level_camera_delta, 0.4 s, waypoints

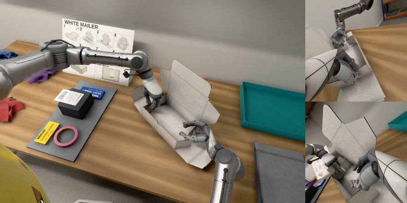R 157 675 430, -86 30 40, 44 5 90, 30, tips 15 27 135, 25 73 135, 7 75 135, -11 42 71. L 10 703 582, -8 100 -3, -69 -3 72, 0, tips 18 -44 134, 24 -57 134, 8 -58 136, -11 -46 60. Base. Camera 754, 2 76 65, 100 -3 0

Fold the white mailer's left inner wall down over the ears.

R500513506504512501501t500499500i500500500m498500500r500501501 L502504501500500500500t503462480i498514494m497523485r500500500 B500500500
